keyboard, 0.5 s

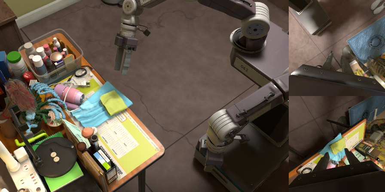R -97 1065 882, -21 77 -61, 46 -47 -75, 60. L 221 1041 451, 0 100 0, -16 0 -99, 30. Camera 1905, 0 82 57, 100 0 0

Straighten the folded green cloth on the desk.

esc
